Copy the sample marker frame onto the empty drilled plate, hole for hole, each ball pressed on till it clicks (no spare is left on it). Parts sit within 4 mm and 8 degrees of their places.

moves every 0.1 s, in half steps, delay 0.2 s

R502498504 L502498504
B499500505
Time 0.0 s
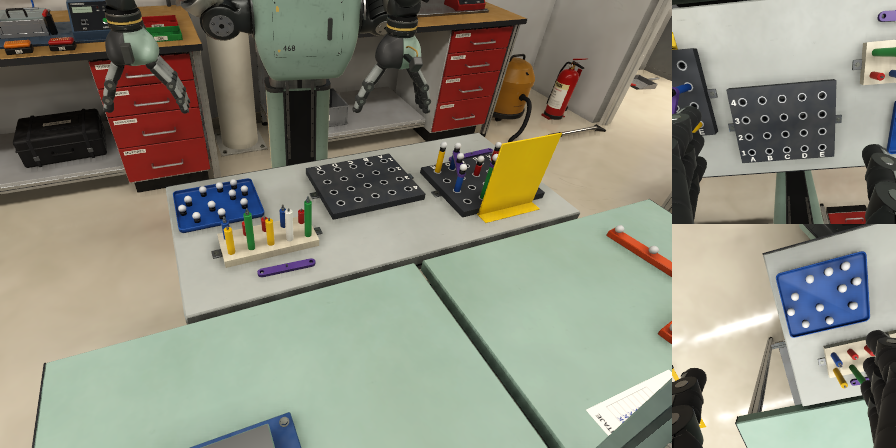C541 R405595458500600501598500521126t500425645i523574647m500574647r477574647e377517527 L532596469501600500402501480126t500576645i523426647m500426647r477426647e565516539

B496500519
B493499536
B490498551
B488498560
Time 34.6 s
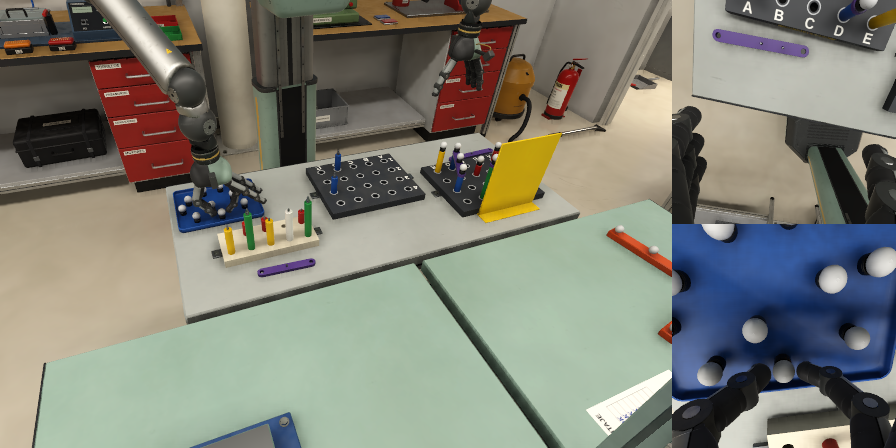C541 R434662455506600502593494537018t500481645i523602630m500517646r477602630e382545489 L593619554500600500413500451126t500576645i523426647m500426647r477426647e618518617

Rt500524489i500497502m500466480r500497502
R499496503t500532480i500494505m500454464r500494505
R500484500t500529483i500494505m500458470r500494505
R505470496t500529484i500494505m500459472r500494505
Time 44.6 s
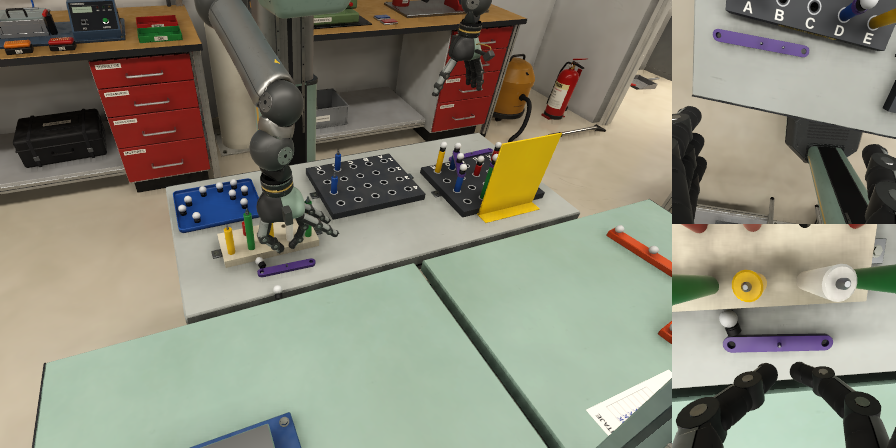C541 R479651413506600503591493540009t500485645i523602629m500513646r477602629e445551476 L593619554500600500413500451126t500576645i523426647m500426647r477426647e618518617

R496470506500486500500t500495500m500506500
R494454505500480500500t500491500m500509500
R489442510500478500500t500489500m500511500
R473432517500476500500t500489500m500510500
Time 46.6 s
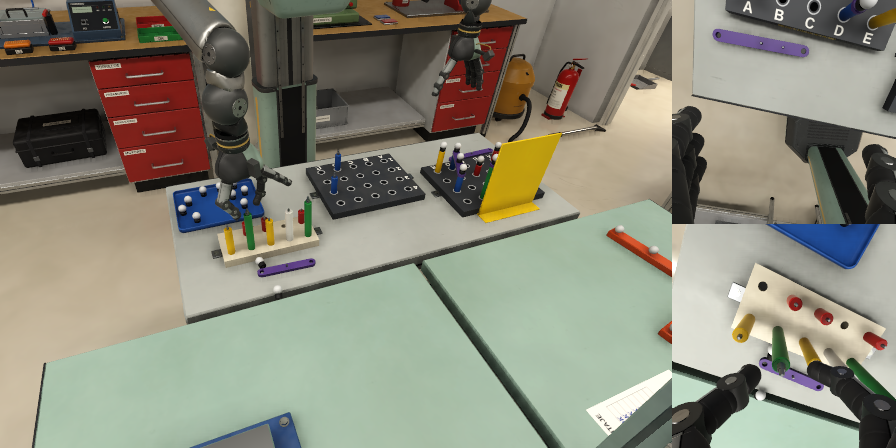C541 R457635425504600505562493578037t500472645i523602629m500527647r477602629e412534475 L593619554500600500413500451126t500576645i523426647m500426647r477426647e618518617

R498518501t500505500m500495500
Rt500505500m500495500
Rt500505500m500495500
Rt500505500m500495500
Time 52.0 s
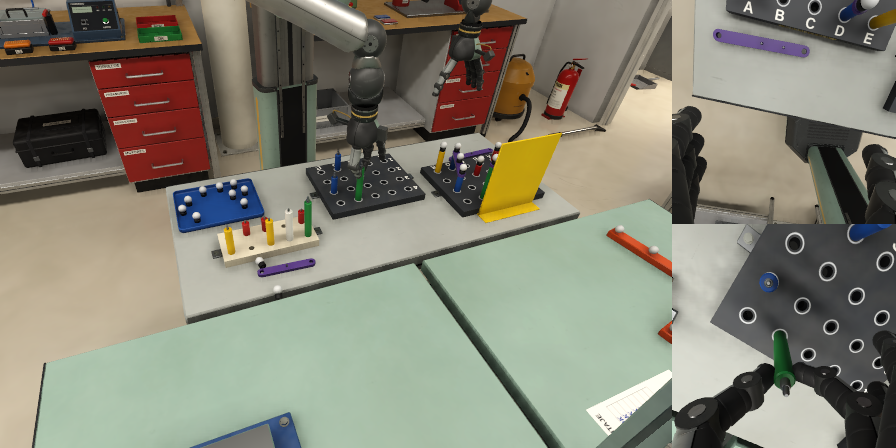C541 R519641472502600506547494588011t500485644i523578645m500513646r477578645e451536476 L593619554500600500413500451126t500576645i523426647m500426647r477426647e618518617

hold
Rt500508497m500488495
Rt500499500m500499500
Rm500501500
Rt500499500
Rt500499500m500500499
Rt500499500m500501500
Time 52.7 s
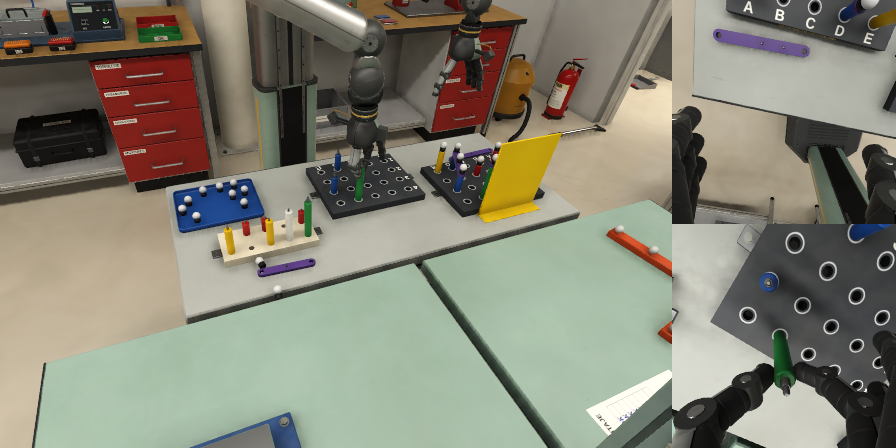C541 R519641472502600506547494588015t500483645i523578645m500516646r477578645e451536476 L593619554500600500413500451126t500576645i523426647m500426647r477426647e618518617

Rt500495500i500502499m500505500r500502499
R496496502t500490500i500512493m500510500r500512494
R498494501t500489500i500517491m500511500r500517491
R498490501t500492500i500516490m500508500r500516490
R496480502i500514490m500504500r500512491
R495466498i500505495r500505496
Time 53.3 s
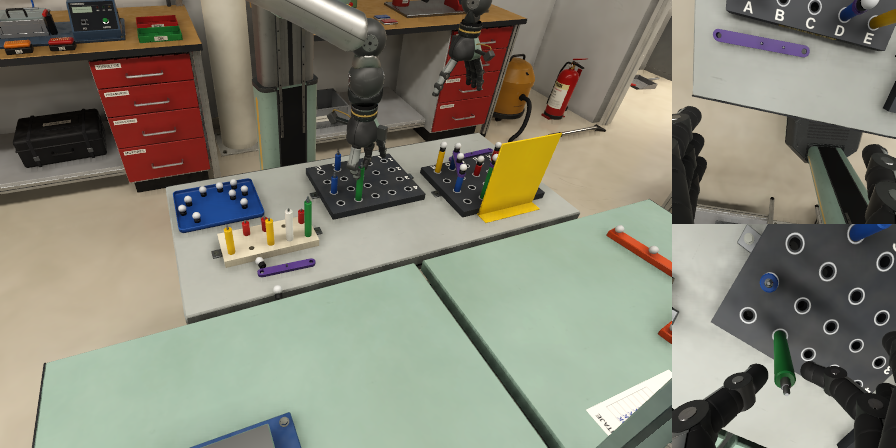C541 R519641472502600506547494588030t500476645i523587640m500523646r477588640e451536476 L593619554500600500413500451126t500576645i523426647m500426647r477426647e618518617

R488450488i500508493
R475444474
R453454451i500507494r500504496
R434472429i500504496r500504496
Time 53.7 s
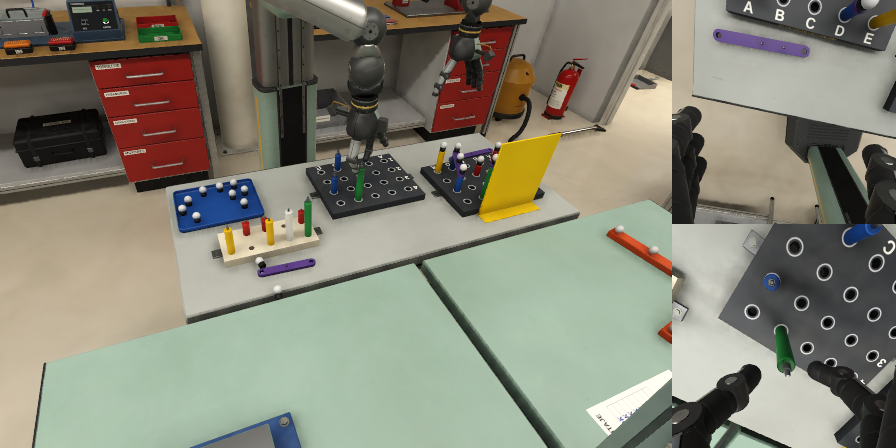C541 R518632470502600505547494588038t500472645i523597634m500527646r477598634e447531475 L593619554500600500413500451126t500576645i523426647m500426647r477426647e618518617

R426486417i500503497e454486495
R426496417e463490497
R426504417i500501499e468498497
R428512421e477506498
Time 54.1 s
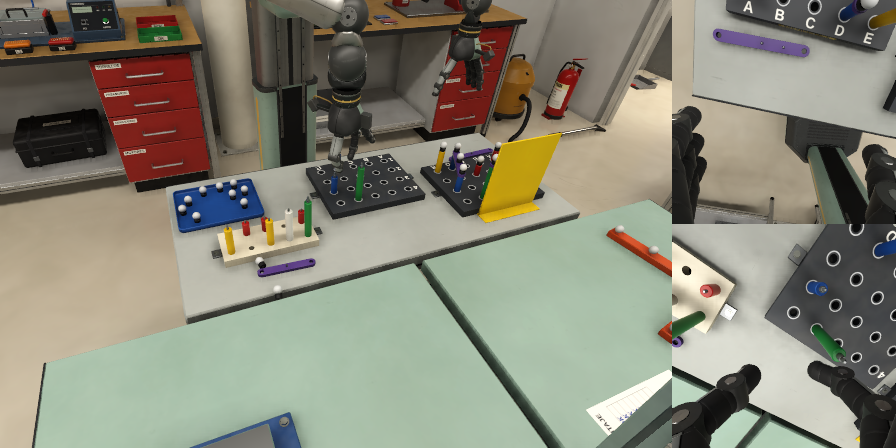C541 R506627457503600506547494588038t500472645i523602630m500527646r477598633e439528474 L593619554500600500413500451126t500576645i523426647m500426647r477426647e618518617

R439520436
R453526451
R471528471
R489522490
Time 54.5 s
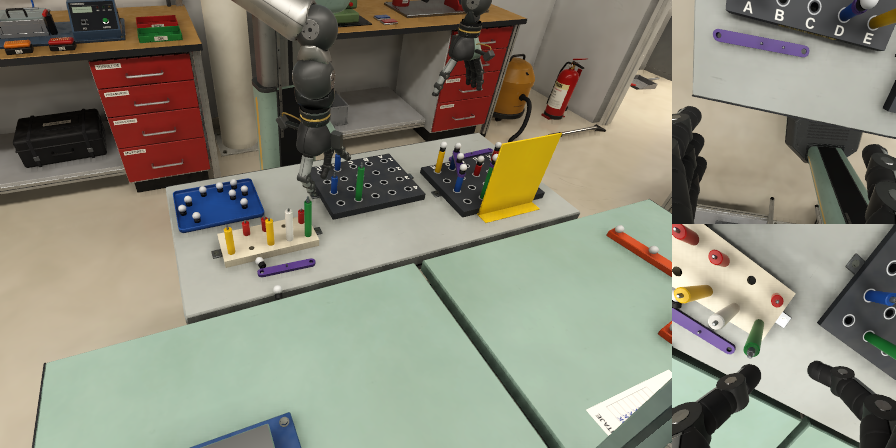C541 R492630441503600507547493588038t500472645i523603629m500527646r477598633e432528474 L593619554500600500413500451126t500576645i523426647m500426647r477426647e618518617

R496512500
hold
hold
hold
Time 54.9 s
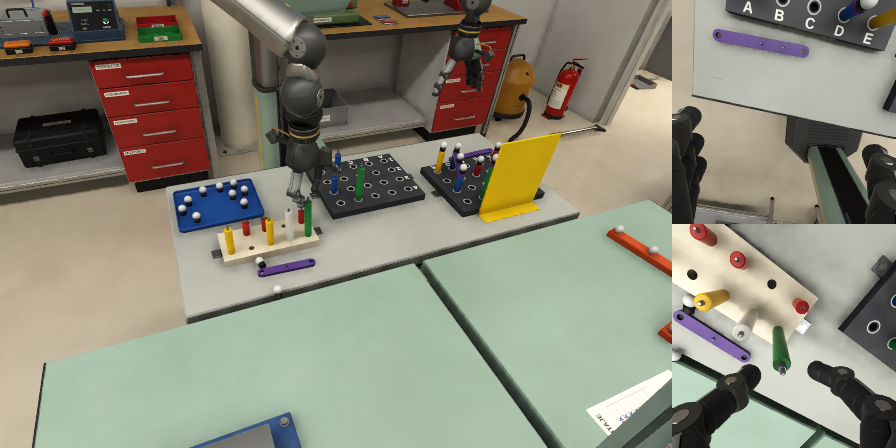C541 R488635436503600506547493588038t500472645i523603629m500527646r477598633e432531473 L593619554500600500413500451126t500576645i523426647m500426647r477426647e618518617

hold
hold
R499498503
hold
R499498503
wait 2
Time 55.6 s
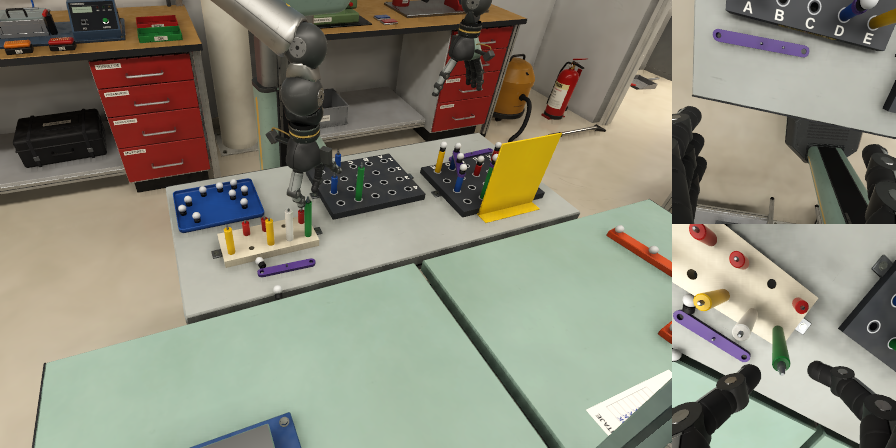C541 R488635437503600506547493588038t500472645i523603629m500527646r477598633e432531473 L593619554500600500413500451126t500576645i523426647m500426647r477426647e618518617

R498518501t500503500m500497500
R498534501t500505500m500496500
R498530501m500496500
R499518503t500505500m500496500
Rt500505500m500496500
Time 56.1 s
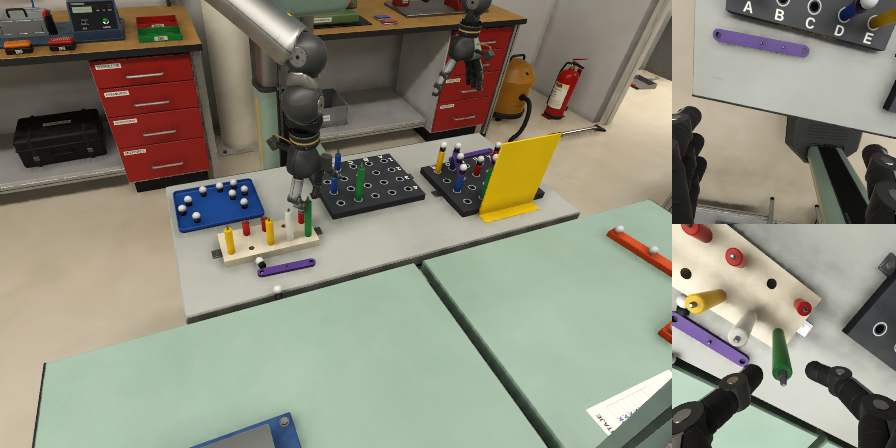C541 R489639436503600506547493588033t500474645i523603629m500525646r477598633e433534473 L593619554500600500413500451126t500576645i523426647m500426647r477426647e618518617

Rt500505500m500496500
R496498502t500505500m500496500
Rt500505500m500496500
Rt500504500m500496500
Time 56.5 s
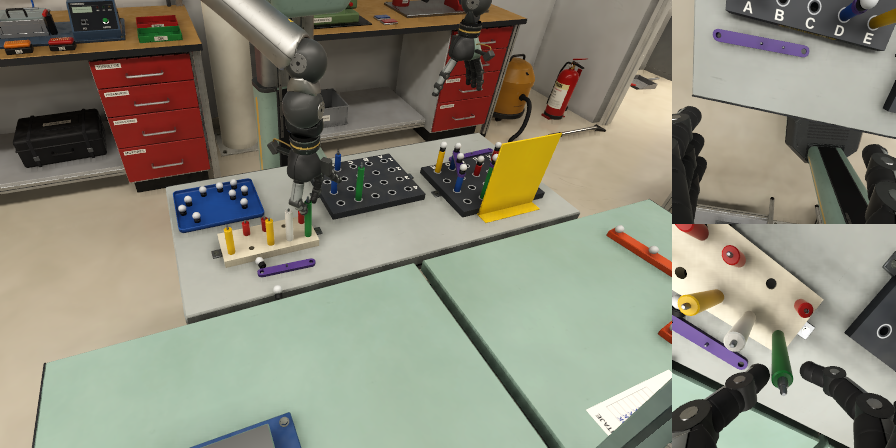C541 R489641436503600506547493588023t500479645i523603629m500520646r477598633e434535473 L593619554500600500413500451126t500576645i523426647m500426647r477426647e618518617

Rt500504500m500496500
Rt500504500m500496500
R499496503t500502500m500496500
R499482503t500505498i500499501m500492497r500504497
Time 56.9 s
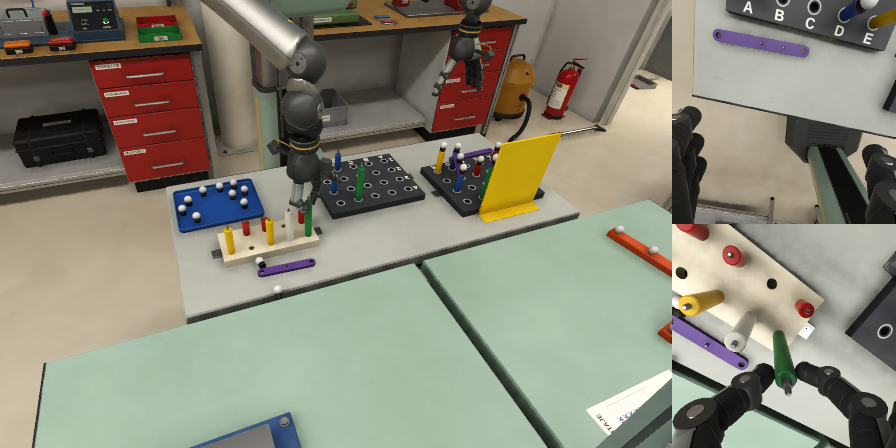C541 R489641436503600506547493588015t500484645i523603629m500516646r477598633e434535473 L593619554500600500413500451126t500576645i523426647m500426647r477426647e618518617

R499466503t500510496i500494505m500484493r500501499
R503444505t500515493m500477489r500497502
R513430514i500494505r500493505
R540436534500504500500t500516493i500494505m500478490r500494505
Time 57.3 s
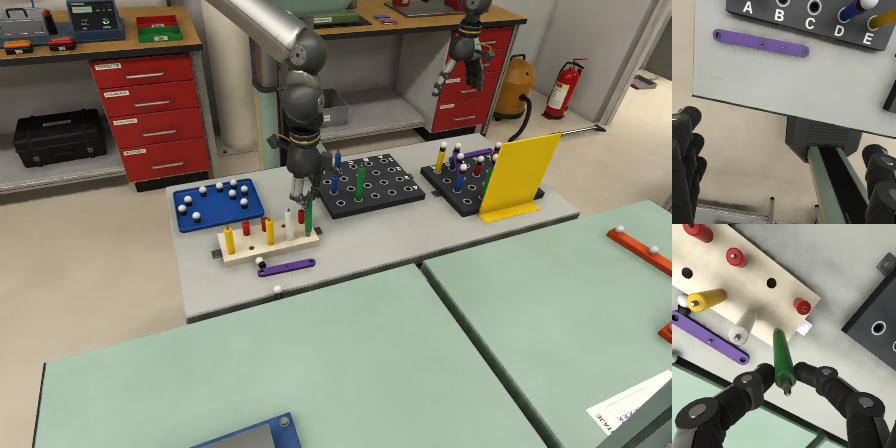C541 R489636437503600506547493588012t500485645i523600631m500514646r477599632e433533473 L593619554500600500413500451126t500576645i523426647m500426647r477426647e618518617

R567454555500508500500i500494505r500493505e542478505
R583476565500510500500i500493505r500493504e555490505
R587494568500512500500t500515494i500493504r500494504e560504505
R587504570502512499500i500495503r500493504e565514507
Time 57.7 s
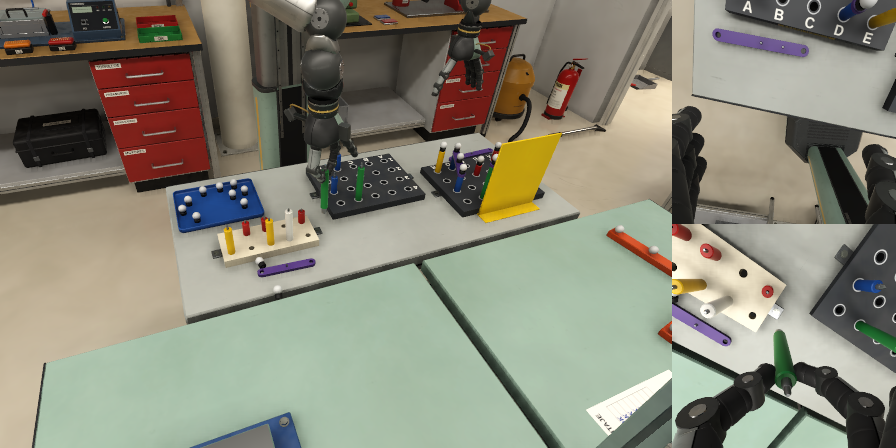C541 R499624445503600506550494586011t500486644i523593637m500514646r477592638e435526474 L593619554500600500413500451126t500576645i523426647m500426647r477426647e618518617

R582508568502512499500i500494503r500493504e567514511
R582510568500512500500i500493504r500495503
R582510568500512500500r500496502
R586512571501512497500i500495503r500497501
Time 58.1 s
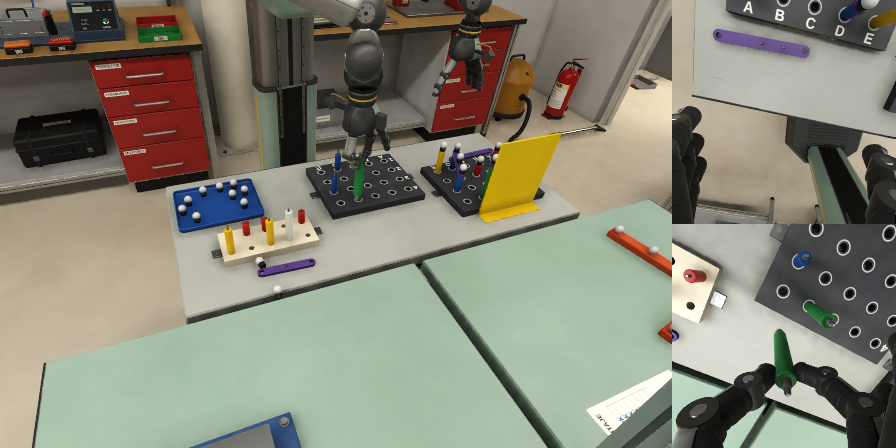C541 R519626459503600505558494581011t500486644i523586641m500514646r477583643e448528475 L593620554500600500413500451126t500576645i523426647m500426647r477426647e618519617

R582512568499512498500
R581514566500514500500
R581514566500514500500r500498501
R571516558499512498500
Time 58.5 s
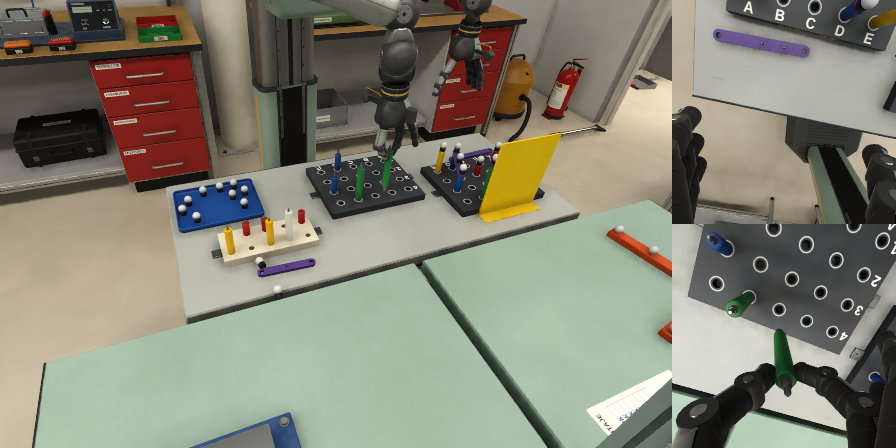C541 R538629474504600505565494575011t500486644i523580645m500514646r477580644e464532480 L593619554500600500413500451126t500576645i523426647m500426647r477426647e618519617

R555516547499512498500
R535514532501510497500e542512529
R519512518500508500500e526508519 Le502500495
R505506506e517508512
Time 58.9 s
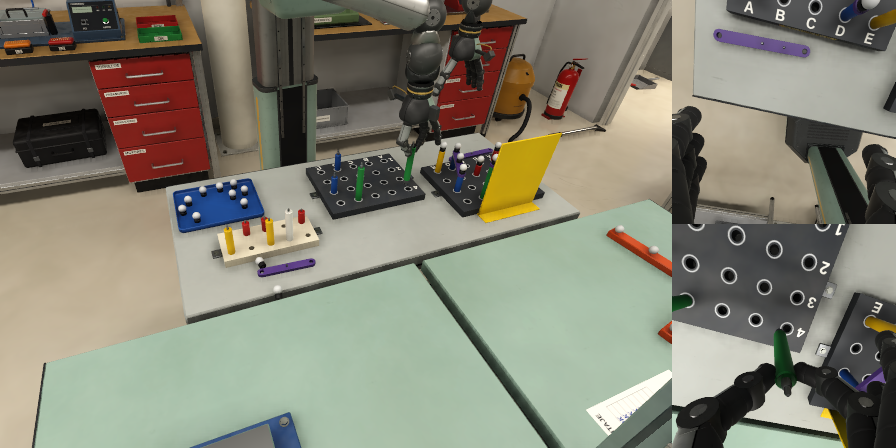C541 R553633485504600504572494569011t500486644i523580645m500514646r477578645e478537488 L593620554500600500413500451126t500576645i523426647m500426647r477426647e618519617

Re509506505
R498494501
hold
hold
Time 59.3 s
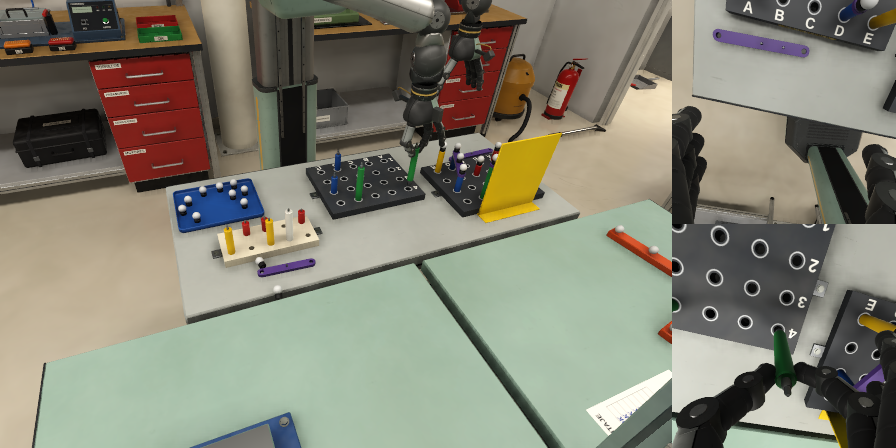C541 R555634486504600504574495567011t500486644i523580645m500514646r477578645e482538490 L593619554500600500413500451126t500576645i523426647m500426647r477426647e618519617

hold
R496498500
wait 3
R494504501
R494510501
R496516500
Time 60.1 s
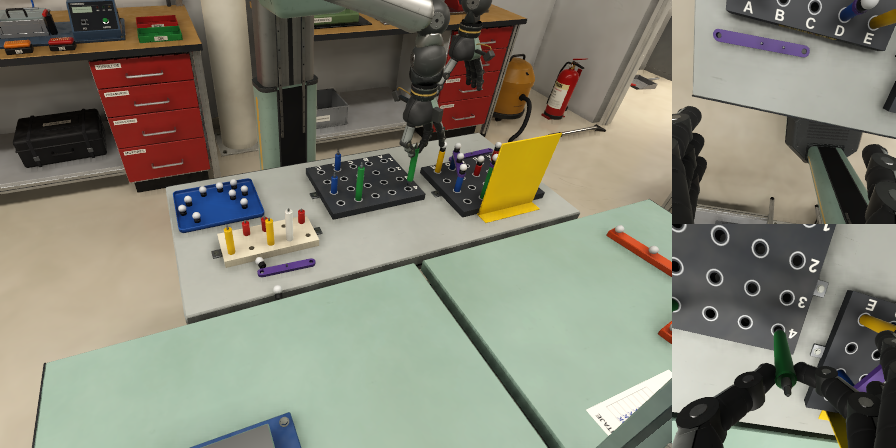C541 R554634486504600504574494567011t500486644i523580645m500514646r477578645e482538490 L593619554500600500413500451126t500576645i523426647m500426647r477426647e618519617

R496520500
R496524502
R496524502
R496514502
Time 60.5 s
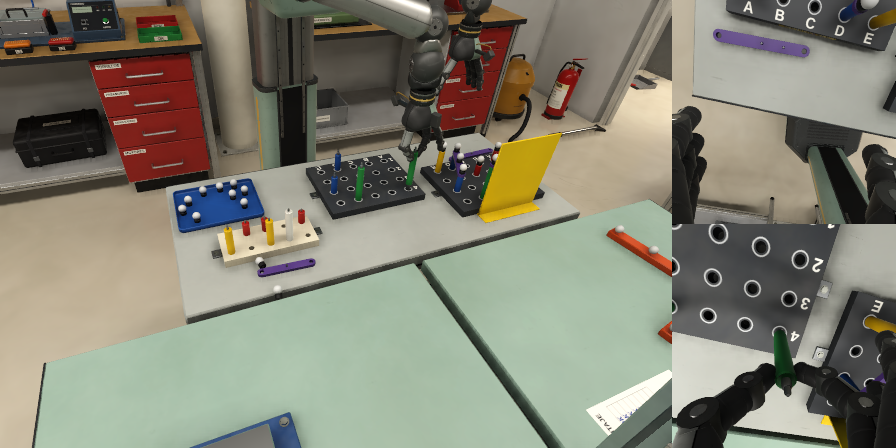C541 R554638486504600504574494567011t500486644i523580645m500514646r477578645e482540490 L593619554500600500413500451126t500576645i523426647m500426647r477426647e618519617

hold
hold
Rt500511495m500483493
R496496502t500504499m500494498
Rt500499500m500501500
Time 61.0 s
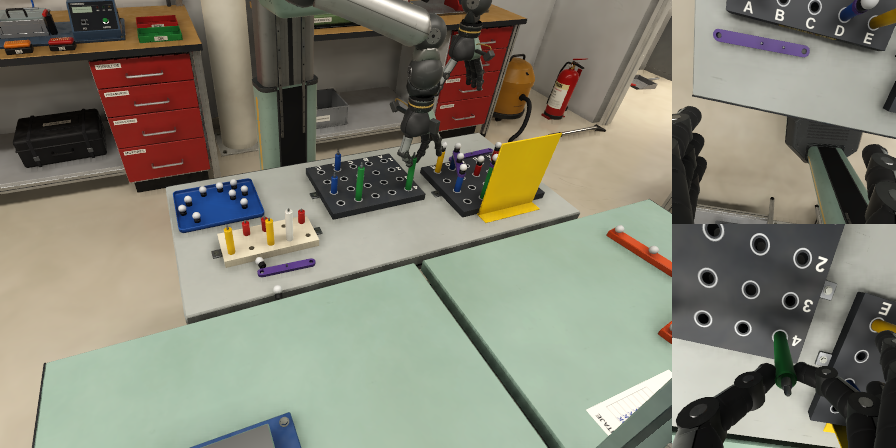C541 R554641486504600504574494567011t500486644i523580645m500514646r477578645e482542491 L593619554500600500413500451126t500576645i523426647m500426647r477426647e618519617

hold
Rt500499500
Rt500499500m500500499
Rt500497500m500502500
Rt500492500i500508496m500507500r500508496
R497496499t500488499i500513492m500511500r500514492
R497490499t500490500i500512492m500509500r500516491
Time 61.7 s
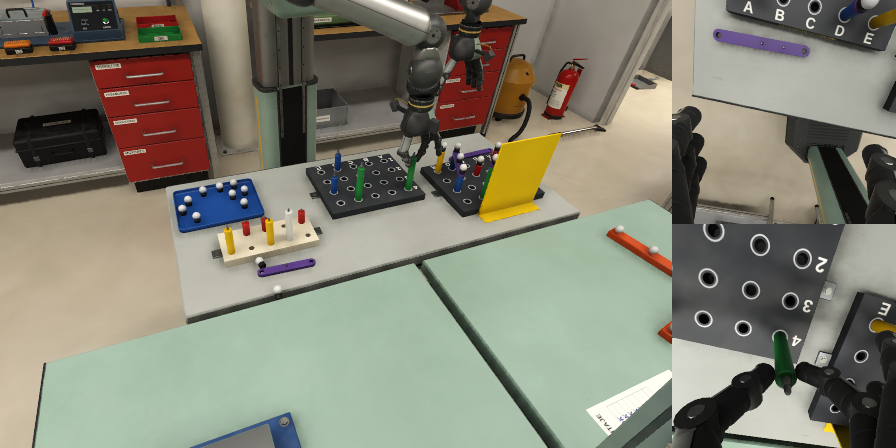C541 R554641486504600504574494567016t500483645i523580645m500517646r477578645e482542491 L593619554500600500413500451126t500576645i523426647m500426647r477426647e618519617

R496478502i500514489m500505500r500515490
R495466503i500511491r500512491
R486448498i500509493
R471438494r500505496e473458480
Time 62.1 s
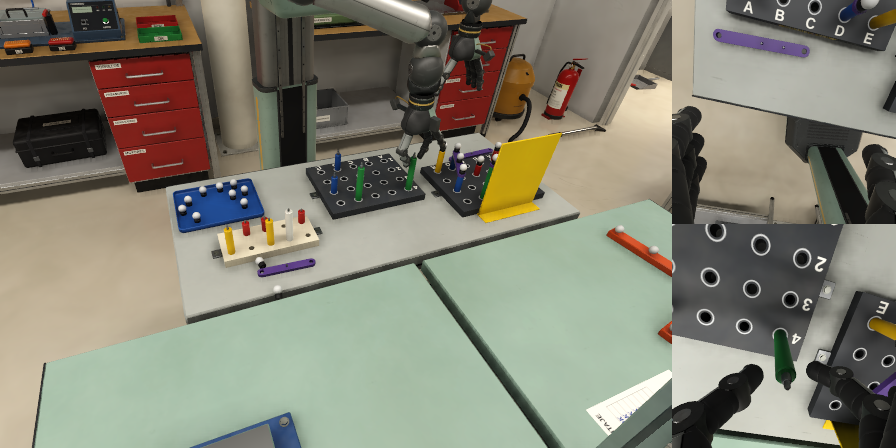C541 R554639486504600504574494567036t500473645i523593637m500527646r477594636e482541490 L593619554500600500413500451126t500576645i523426647m500426647r477426647e618519617

R438452485i500503498e445450466 Le500498496
R408472478e420460456
R395492474
R391510473502500499500
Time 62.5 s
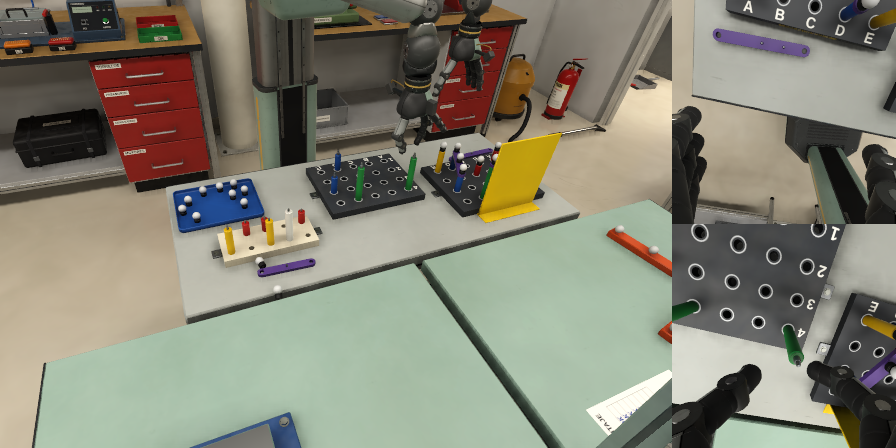C541 R545627483504600503574495567037t500472645i523602629m500527646r477602630e469530483 L593619554500600500413500451126t500576645i523426647m500426647r477426647e618518617

R395516474
R398518475
R398520475e415502482
R398522475
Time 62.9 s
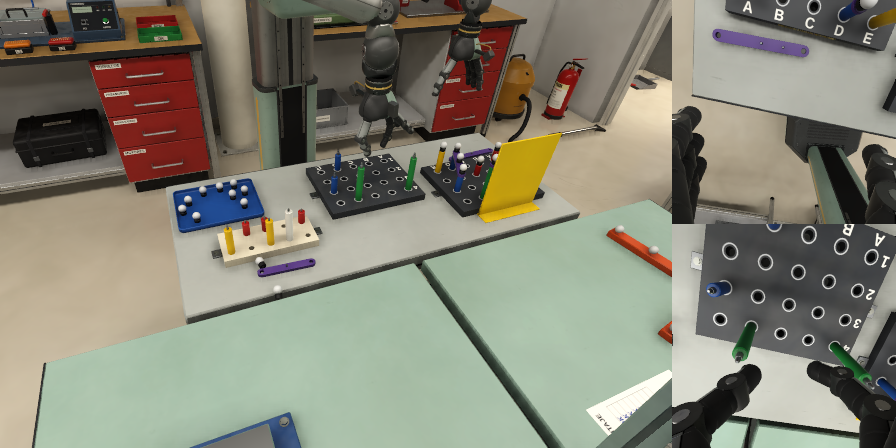C541 R525629478505600504574493567037t500472645i523602629m500527646r477602630e452531476 L593619554500600500413500451126t500576645i523426647m500426647r477426647e618519617

R395522474
R395524474
R394522472
R397522473498502501500
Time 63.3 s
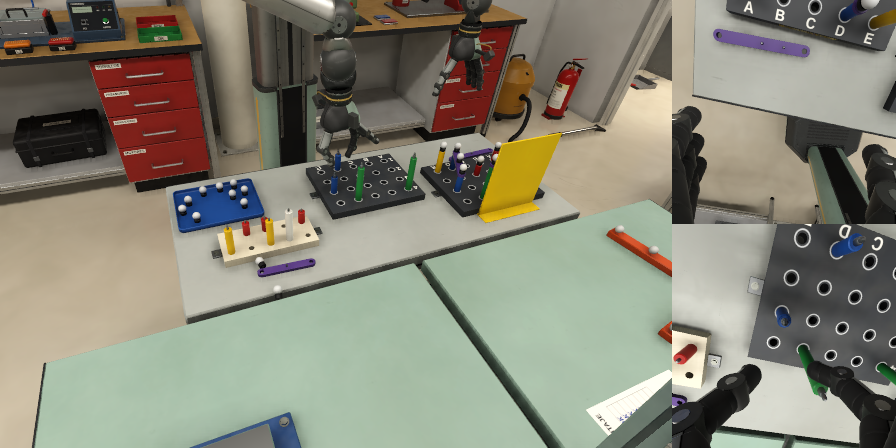C541 R503634473505600504574493567037t500472645i523602629m500527646r477602630e432532473 L593619554500600500413500451126t500576645i523426647m500426647r477426647e618518617

R395522474
R395522474
R398522475
R398522475
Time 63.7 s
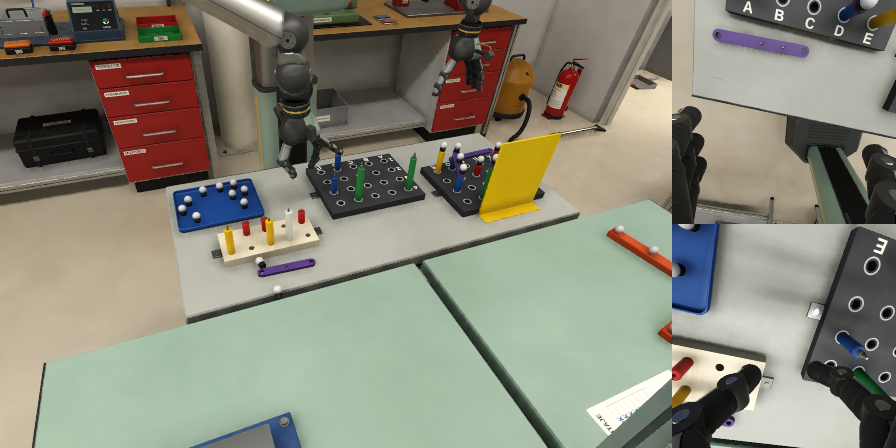C541 R480639467505600504575494566037t500472645i523602629m500527646r477602630e411534475 L593619554500600500413500451126t500576645i523426647m500426647r477426647e618518617

R398522475
R398522475
R395522474
R397522473e447502529
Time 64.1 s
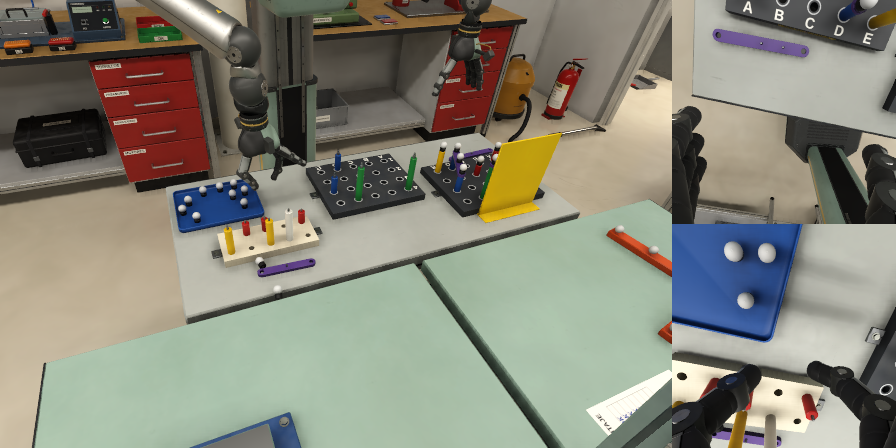C541 R458644461505600505574493566037t500472645i523602629m500527646r477602630e394536481 L593619554500600500413500451126t500576645i523426647m500426647r477426647e618518617

R398524475e455502527
R401524476
R414522480
R431522484499500503500
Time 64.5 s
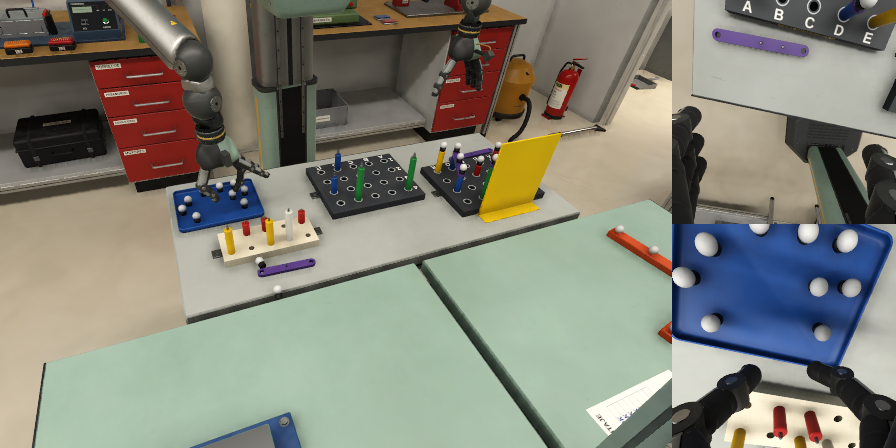C541 R436650455505600505574493566037t500472645i523602629m500527646r477602630e381538488 L593619554500600500413500451126t500576645i523426647m500426647r477426647e618519617

R455520488
R476514496r500500499
R489508501
R496500502r500501499
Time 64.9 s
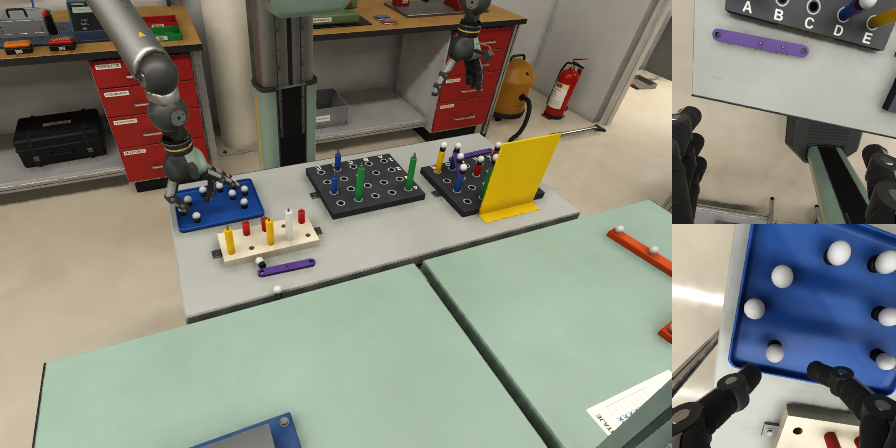C541 R421655451505600505574493566037t500472645i523602629m500527646r477602630e376539492 L593619554500600500413500451126t500576645i523426647m500426647r477426647e618518617

Rr500504496
Rr500504496
hold
Rr500504497
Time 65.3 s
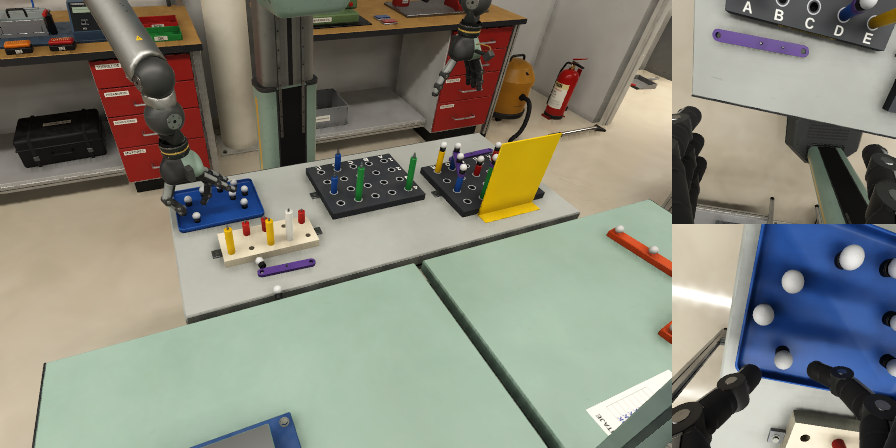C541 R419656451505600505575493566037t500472645i523602629m500527646r477600631e376540493 L593619554500600500413500451126t500576645i523426647m500426647r477426647e618518617

R503498501
R503498503r500503497
Rr500501499
hold
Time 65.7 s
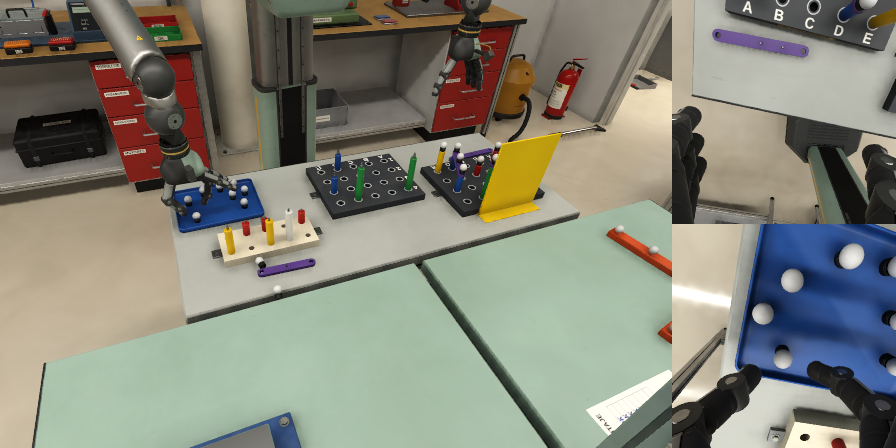C541 R419656451505600505575493566037t500472645i523602629m500527646r477603629e376540492 L593619554500600500413500451126t500576645i523426647m500426647r477426647e618518617

R501498502
hold
R501510502t500503500m500497500
R501532502t500507500m500494500
R501536502t500510500m500491500
R501522502t500511500m500489500
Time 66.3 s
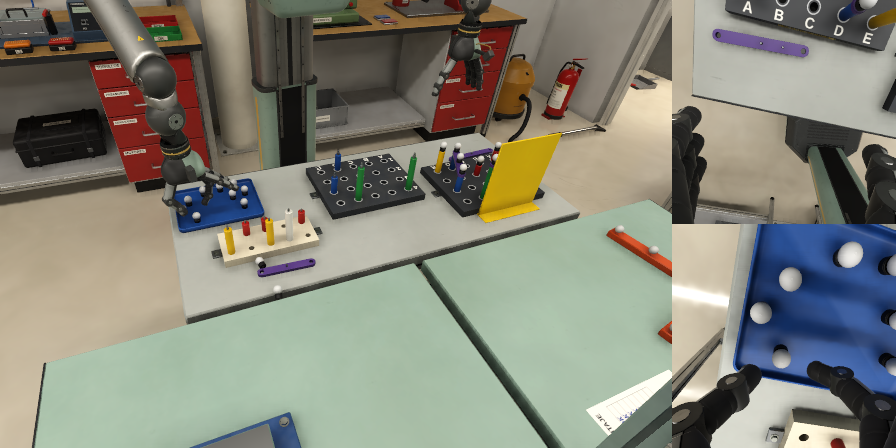C541 R420657451505600505575493566037t500472645i523602629m500526646r477603629e376540492 L593619554500600500413500451126t500576645i523426647m500426647r477426647e618518617

R498506501t500505499m500494499r500499501
R499500503t500516494i500497503m500476490r500495504
Rt500504498i500499500m500494498r500499501
Rt500517493i500498502m500476489r500496503
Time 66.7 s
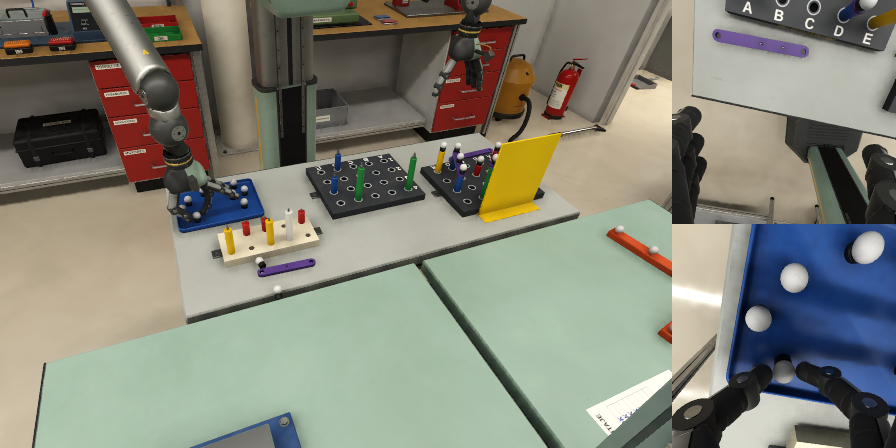C541 R420662451505600505575493566017t500482645i523602629m500517646r477603629e378542490 L593619554500600500413500451126t500576645i523426647m500426647r477426647e618518617

R501498502t500529484i500496504m500460474r500494505
Rt500535478i500494505m500453463
Rt500534479m500454465r500494505
Rt500532481i500494505m500455467r500493505
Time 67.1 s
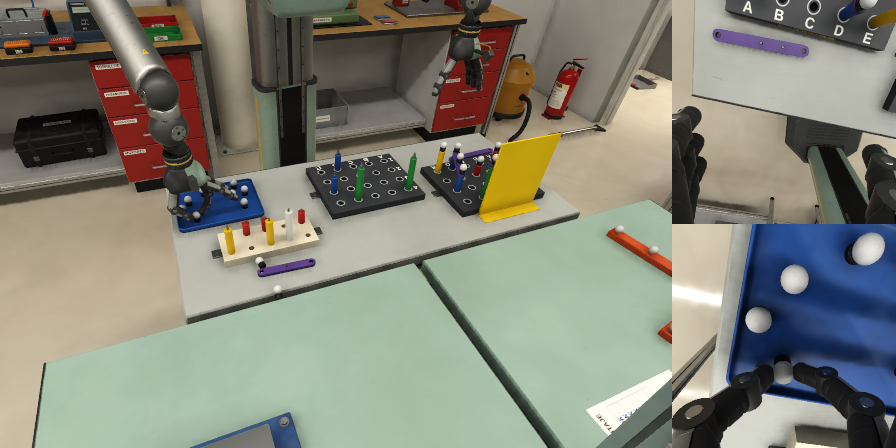C541 R420663451505600505575493566012t500484644i523600631m500514645r477599632e378542491 L593619554500600500413500451126t500576645i523426647m500426647r477426647e618518617

Rt500531482i500493505m500456468r500493505
Rr500493504
Ri500495503r500494504
R502492499500498500500i500495503m500456469r500495503
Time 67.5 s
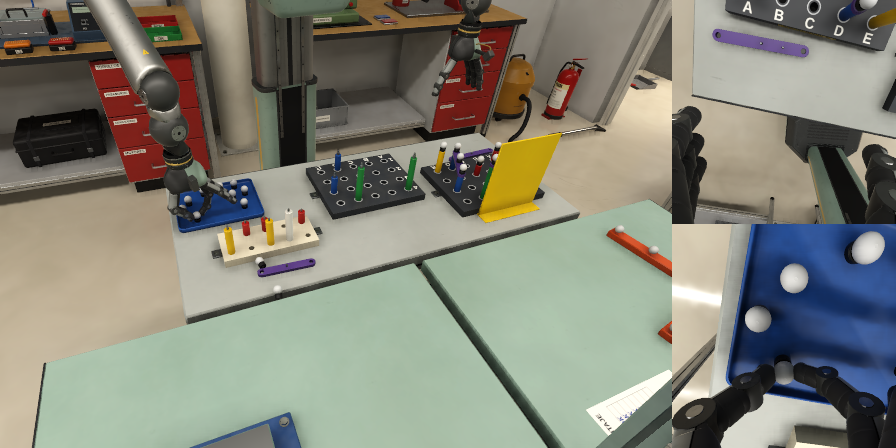C541 R420663451505600505575493566012t500485643i523593637m500514645r477591639e378542490 L593619554500600500413500451126t500576645i523426647m500426647r477426647e618518617

R505480496i500495503r500495503
R512466488500496500500i500495503r500498501
R523456478500494500500t500530483r500498501
R536450463500492500500
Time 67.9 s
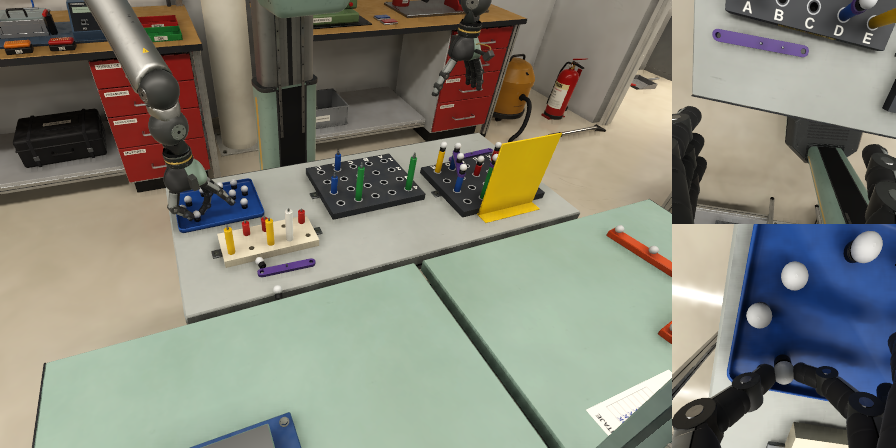C541 R420661450505600505574493567012t500485643i523587641m500514645r477584642e378542490 L593619554500600500413500451126t500576645i523426647m500426647r477426647e618518617

R546444452500492500500r500499500
R550446446500494500500i500499500
R552448445500494500500r500498501
R553448443500492500500i500499500r500497501
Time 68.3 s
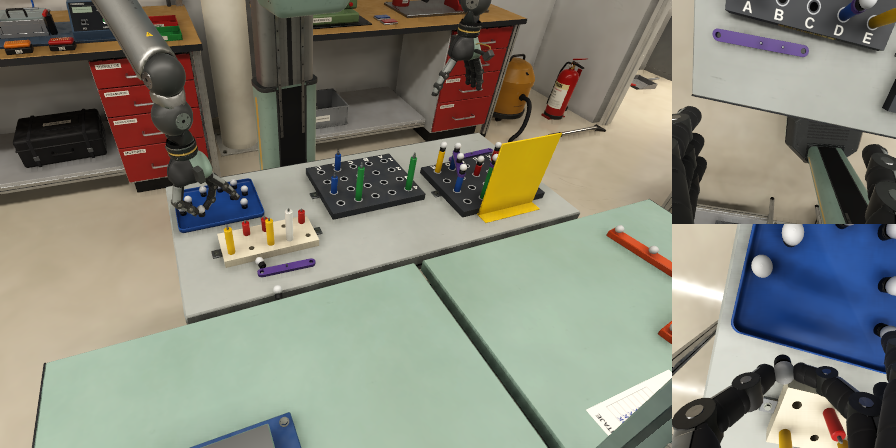C541 R427650442505600505570493571012t500485643i523583643m500514645r477582643e383539487 L593619554500600500413500451126t500576645i523426647m500426647r477426647e618518617

R555450442500492500500i500497501e575476463
R551456448500494500500e579480470
R543464454498494501500i500496502r500498501
R531478466498494501500
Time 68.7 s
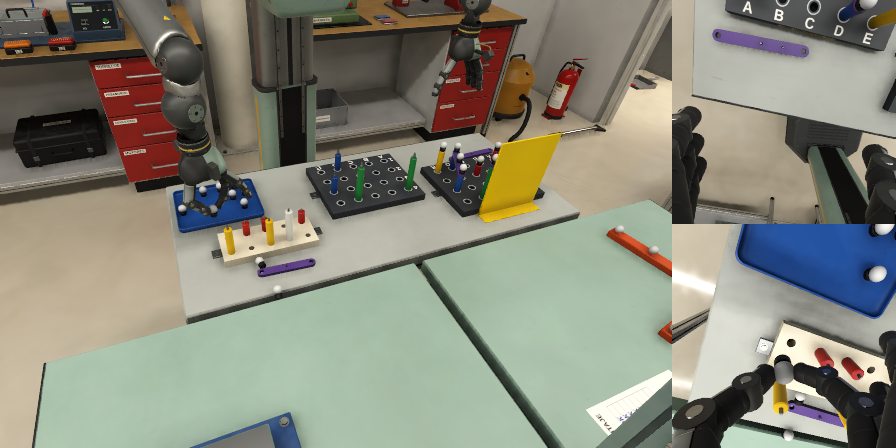C541 R439640429505600506566493574012t500485643i523581644m500514645r477579644e397535480 L593619554500600500413500451126t500576645i523426647m500426647r477426647e618518617

R519492480498494501500
R511500490
R503500497500498500500
hold
